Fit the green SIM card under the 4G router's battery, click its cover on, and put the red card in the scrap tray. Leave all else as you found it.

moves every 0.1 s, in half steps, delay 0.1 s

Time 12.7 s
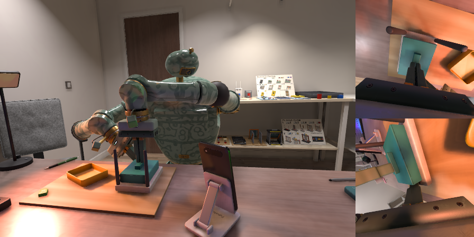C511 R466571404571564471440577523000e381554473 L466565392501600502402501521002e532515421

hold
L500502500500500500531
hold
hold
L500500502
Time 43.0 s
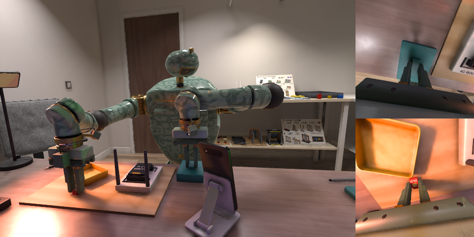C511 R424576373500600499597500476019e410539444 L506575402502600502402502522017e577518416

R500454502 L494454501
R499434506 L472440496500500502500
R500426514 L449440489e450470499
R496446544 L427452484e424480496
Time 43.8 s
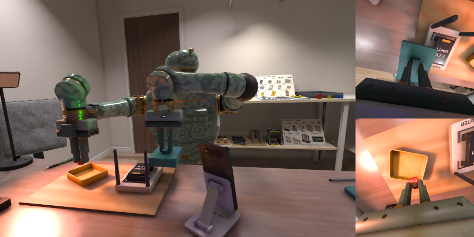C511 R422560389500600497597500476019e396531452 L484559396501600503402501521017e555509417

R496508546e466488532 L418498479
R499504524 L438504484
R501502510 L459506489498498502500
L479504493
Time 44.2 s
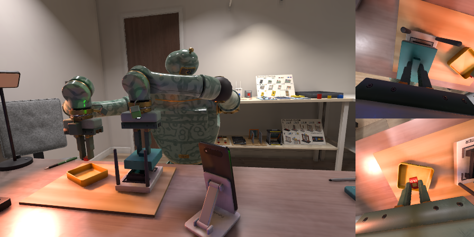C511 R421561397500600498597499476019e388530459 L468559393501600503402501521017e535511421

hold
hold
hold
L501512496
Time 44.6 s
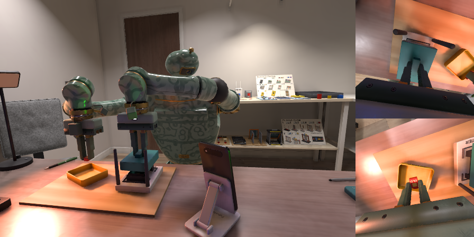C511 R422561398500600498597499476019e388530459 L466560392500600502402500520017e531512422

L499524492500502500500
L499528494
L501524496
L502518498
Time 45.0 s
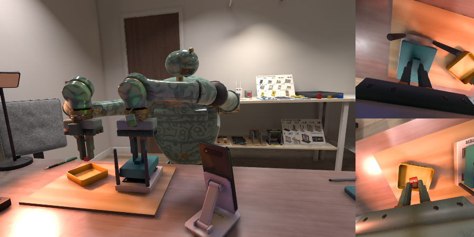C511 R421561397500600498597499476019e388530459 L466565391500600502402500521017e531515422

L502514500
L500510500
L500510500
L500510500
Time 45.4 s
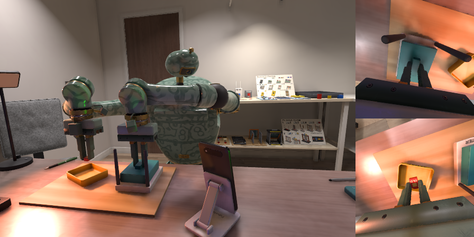C511 R422561398500600498597499476019e388530459 L466568390501600503402500521017e531517421

L500516500
L500520500
L500526500
hold
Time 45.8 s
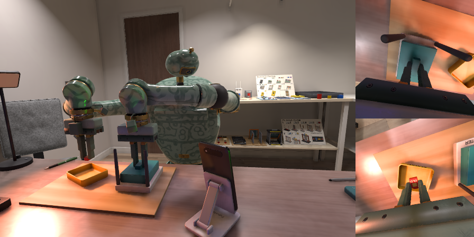C511 R422561398500600498597499476019e388530459 L466568390500600502402500521017e531517421

hold
L500512500
L500502500
L502498500
L502494500
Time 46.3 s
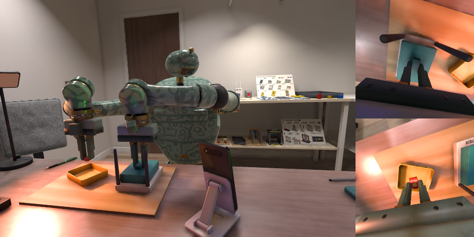C511 R422562398500600498597499476019e388530459 L466568390500600502402500521017e531517421

hold
L500494502
hold
hold
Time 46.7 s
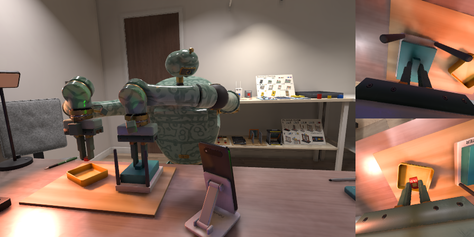C511 R422561397500600498597499476019e388530459 L466568390500600502402500521017e531517421

hold
L502500502500500500511
L502502502500500500519
hold
R500504500 L500498500
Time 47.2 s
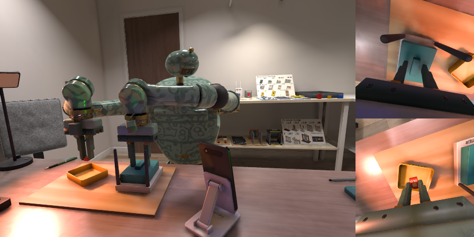C511 R422561398500600498597499476019e388530459 L466568390500600502402500521036e531517421

R500524500 L500480502
R502548500 L501460504
R502558500 L508440513
R500554500 L519430523500500502540
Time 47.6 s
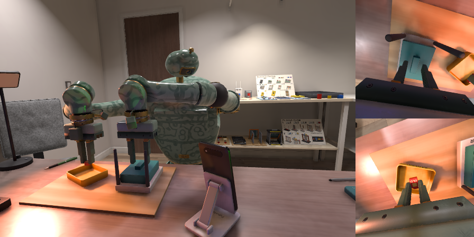C511 R422567397500600498597499476019e388534459 L466564390500600502402500521036e531515422

R500532502 L533436539500500502540
R502514502500502500514 L545452552500500500540
R502504502 L553472559500500498534
R500502500 L551488557
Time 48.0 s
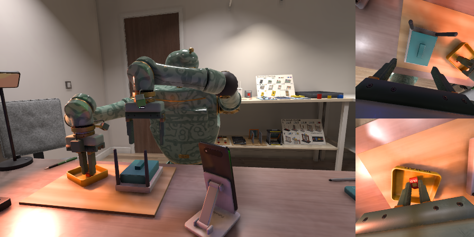C511 R422575397500600498597499475030e387539460 L472551398500600502402499521097e541506421

R500500500 L538500545502500500500
L526506532
L514506518
hold
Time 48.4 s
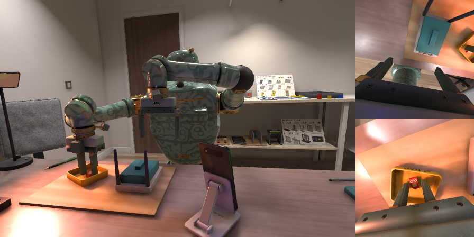C511 R422575397500600499597499475033e388540460 L481550407500600502402499521110e553502419

hold
hold
R500478502
R500454502
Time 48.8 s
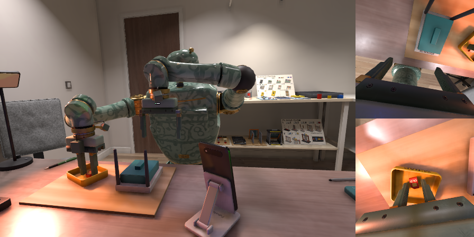C511 R422575397500600499597499475033e388539460 L482551408500600502402500521110e554502419

R499432504
R501418510
R500422528
R500436544500500500540
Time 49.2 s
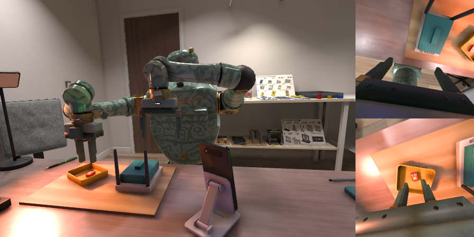C511 R422562398500600498597499475033e387530459 L482551408500600502402500521110e554502419

R498466546500500500540
R497494538500500500540
R499504522502500500537
hold
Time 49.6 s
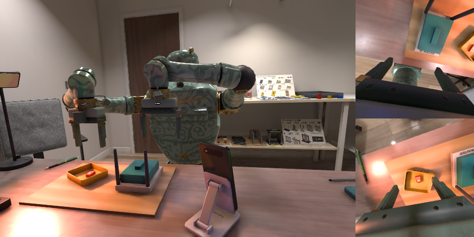C511 R421554407500600497597499475090e383524465 L482551408500600502402500521110e554502419

hold
hold
hold
hold
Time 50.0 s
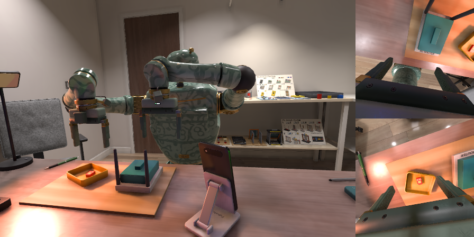C511 R421554407500600498597500475110e382524465 L482551408500600502402500521110e554502419

hold
hold
hold
hold
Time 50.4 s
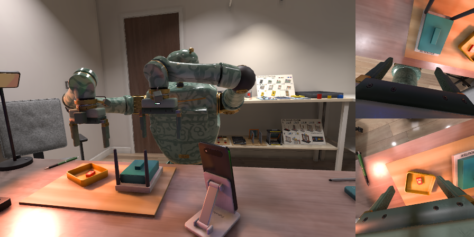C511 R421554407500600499597500475110e382524465 L482551408500600502402500521110e554502419

hold
